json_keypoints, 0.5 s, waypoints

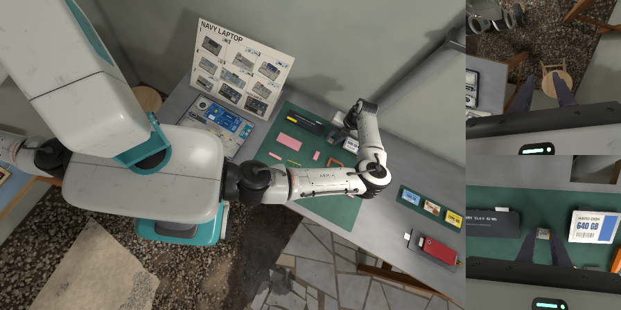R 379 -617 13, 0 0 -100, -47 -88 0, 29. L 340 401 216, 0 0 -100, -1 100 0, 42. Base. Camera -73 -191 940, 33 1 -95, 12 -99 3
{"right": {"points": [378.7, -617.7, 133.3, 390.1, -595.8, 13.4, 367.1, -638.9, 13.3]}, "left": {"points": [339.5, 401.7, 335.6, 339.7, 432.2, 215.5, 340.1, 370.2, 215.8]}, "base": [0.0, 0.0, 0.000]}

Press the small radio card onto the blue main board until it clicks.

{"right": {"points": [380.9, -563.1, 183.2, 390.3, -544.7, 63.3, 371.5, -580.1, 63.1]}, "left": {"points": [339.5, 401.8, 335.7, 339.7, 432.3, 215.6, 340.1, 370.2, 215.9]}}
